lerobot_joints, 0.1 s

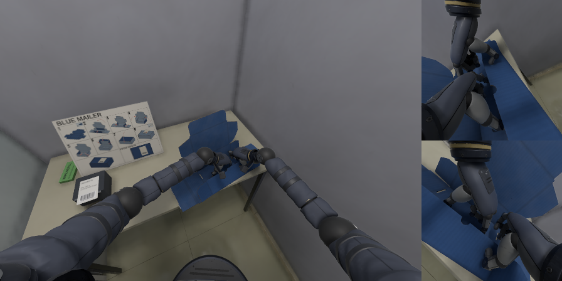R joints 30 22 -39 76 47 -46 -19, 603 -105 33, 11 8 -99, 74 66 13, 31, tips 16 15 107, 16 79 108, 6 44 74, -10 40 66, -22 39 60. L joints 40 10 -60 69 38 -49 -7, 568 -31 13, 5 6 -100, -61 79 2, 70, tips 15 9 123, 16 -107 123, 6 -44 75, -10 -40 66, -21 -39 60. Torso joints 772. Base. Camera 126 4 704, 69 4 -73, 5 -100 0
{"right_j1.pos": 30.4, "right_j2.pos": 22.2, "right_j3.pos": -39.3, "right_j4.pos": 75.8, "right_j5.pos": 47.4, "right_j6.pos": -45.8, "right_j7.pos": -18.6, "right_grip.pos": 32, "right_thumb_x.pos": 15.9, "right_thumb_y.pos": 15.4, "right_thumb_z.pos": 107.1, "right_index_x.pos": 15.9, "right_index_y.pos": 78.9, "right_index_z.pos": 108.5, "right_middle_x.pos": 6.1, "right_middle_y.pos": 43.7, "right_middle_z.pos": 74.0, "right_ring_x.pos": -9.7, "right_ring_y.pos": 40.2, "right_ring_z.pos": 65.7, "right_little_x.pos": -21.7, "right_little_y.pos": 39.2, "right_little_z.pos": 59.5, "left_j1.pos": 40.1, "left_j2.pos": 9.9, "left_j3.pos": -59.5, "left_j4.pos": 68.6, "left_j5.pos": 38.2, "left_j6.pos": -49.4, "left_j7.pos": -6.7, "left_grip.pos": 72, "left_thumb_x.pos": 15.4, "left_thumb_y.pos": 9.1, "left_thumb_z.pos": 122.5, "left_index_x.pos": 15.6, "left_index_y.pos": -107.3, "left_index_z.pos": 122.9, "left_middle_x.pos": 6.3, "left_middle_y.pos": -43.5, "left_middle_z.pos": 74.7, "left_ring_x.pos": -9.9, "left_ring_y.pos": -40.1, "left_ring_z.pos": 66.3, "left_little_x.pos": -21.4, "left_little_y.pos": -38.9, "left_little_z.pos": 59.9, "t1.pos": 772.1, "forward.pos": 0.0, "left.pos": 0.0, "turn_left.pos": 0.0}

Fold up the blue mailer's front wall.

{"right_j1.pos": 30.2, "right_j2.pos": 21.7, "right_j3.pos": -39.5, "right_j4.pos": 73.7, "right_j5.pos": 48.9, "right_j6.pos": -44.4, "right_j7.pos": -20.6, "right_grip.pos": 34, "right_thumb_x.pos": 14.9, "right_thumb_y.pos": 13.4, "right_thumb_z.pos": 109.1, "right_index_x.pos": 15.6, "right_index_y.pos": 78.4, "right_index_z.pos": 108.0, "right_middle_x.pos": 6.1, "right_middle_y.pos": 43.7, "right_middle_z.pos": 74.1, "right_ring_x.pos": -9.8, "right_ring_y.pos": 40.2, "right_ring_z.pos": 66.2, "right_little_x.pos": -21.4, "right_little_y.pos": 39.1, "right_little_z.pos": 59.9, "left_j1.pos": 40.0, "left_j2.pos": 9.6, "left_j3.pos": -59.7, "left_j4.pos": 67.3, "left_j5.pos": 38.6, "left_j6.pos": -49.2, "left_j7.pos": -7.2, "left_grip.pos": 56, "left_thumb_x.pos": 19.8, "left_thumb_y.pos": 7.5, "left_thumb_z.pos": 123.0, "left_index_x.pos": 17.2, "left_index_y.pos": -91.7, "left_index_z.pos": 127.1, "left_middle_x.pos": 6.3, "left_middle_y.pos": -43.5, "left_middle_z.pos": 74.6, "left_ring_x.pos": -10.0, "left_ring_y.pos": -40.0, "left_ring_z.pos": 65.7, "left_little_x.pos": -21.2, "left_little_y.pos": -38.7, "left_little_z.pos": 59.9, "t1.pos": 771.2, "forward.pos": 0.0, "left.pos": 0.0, "turn_left.pos": 0.0}
